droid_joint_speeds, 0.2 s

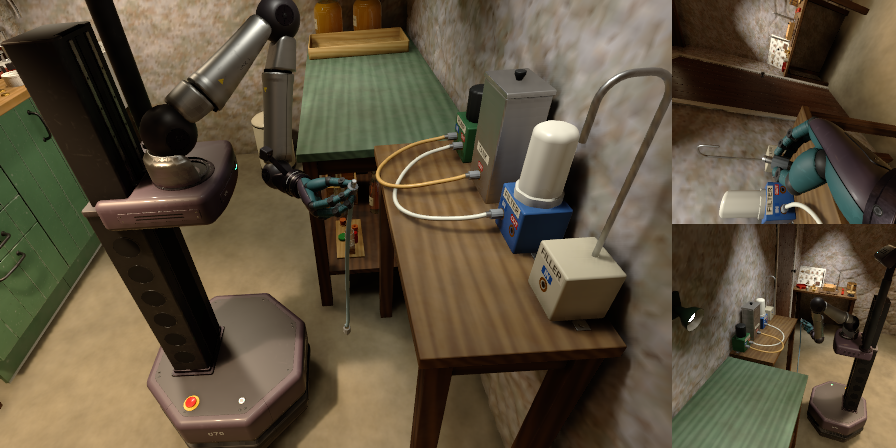R joints -37 61 -20 136 72 -81 138, 438 -102 936, 92 -23 32, -11 -93 -34, 14, tips 14 30 124, 24 58 125, 5 60 125, -10 43 56, -22 42 51. Torso joints 635. Base. Camera 434 -797 1402, -3 78 -62, 100 -2 -7

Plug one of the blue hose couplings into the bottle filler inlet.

[0.01, 0.04, 0.01, -0.02, 0.01, -0.01, 0.02, 1.00, 0.000, 0.000, 0.000, 0.000, 0.000, 0.000, 0.000, 0.000, 0.000, 0.000, 0.000, 0.000, 0.000, 0.000, 0.000, 0.085, 0.000, 0.000, 0.00]
